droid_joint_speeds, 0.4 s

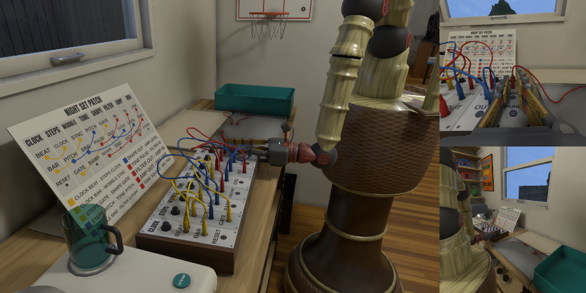R joints -41 18 91 61 -121 85 -10, 587 171 926, 95 -31 0, -31 -95 2, 17. Torso joints 292. Base. Camera 687 1012 1318, -7 -90 -42, -100 8 0

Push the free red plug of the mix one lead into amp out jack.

[-0.51, -0.20, 0.08, 0.26, 0.49, 0.13, 0.09, 0.87, 0.000, 0.000, 0.000, 0.000]
